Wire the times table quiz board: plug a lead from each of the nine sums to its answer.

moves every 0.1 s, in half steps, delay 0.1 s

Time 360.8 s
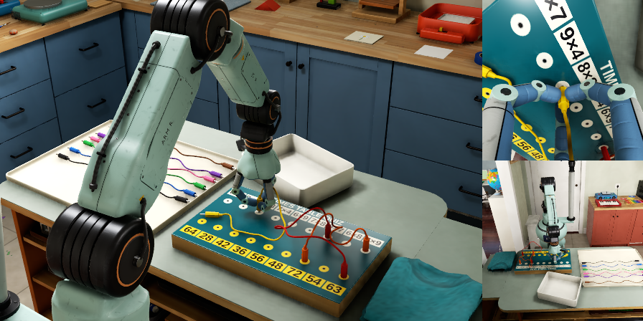C530 R507708560500600500600500492007t500489632i511505633m489506632e478584503

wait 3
R500496500
R500490500
R502480499
R503468496
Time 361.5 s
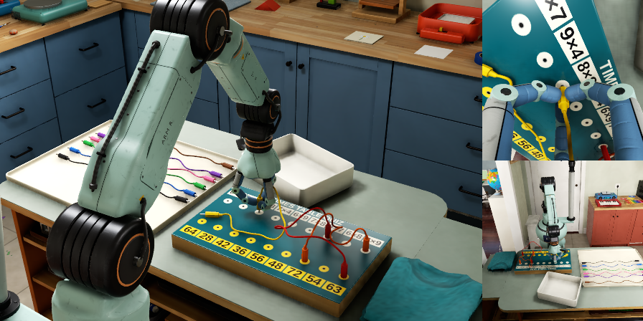C530 R507707560500600500600500492007t500489632i511505633m489506632e478583503

R510454492
R520440487
R534430479
R549428469
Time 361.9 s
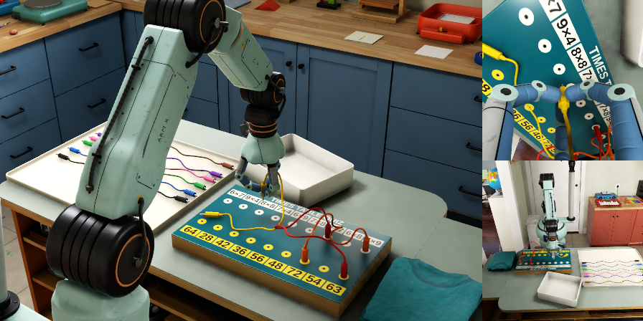C530 R510695558500600500600500492007t500489632i511505633m489506632e477578498

R561434462
R570440457
R576454451
R580468447
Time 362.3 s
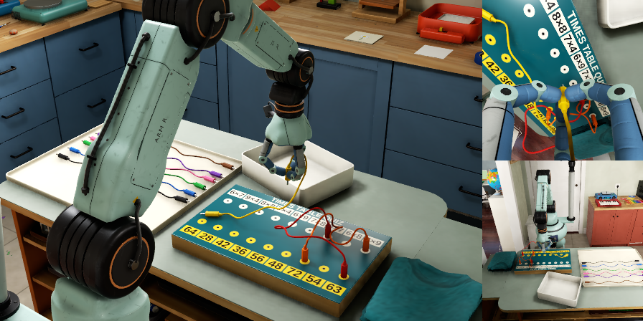C530 R527680547500600500600500492007t500489632i511505633m489506632e479573488

R584482445
R585494442
R578508446
R566522450
